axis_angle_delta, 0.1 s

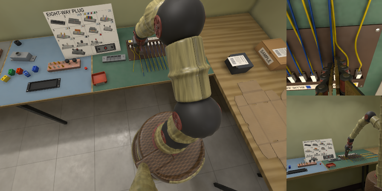R 669 -149 34, 44 -15 -88, 33 95 0, 1. Base. Camera 30 161 736, 37 -20 -91, -47 -88 0

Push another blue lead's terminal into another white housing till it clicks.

position: 0.3 0.1 -0.2; rotation: -0.01 0.11 -0.99 0.5; gripper: 0.0
base: 0.0 0.0 0.0
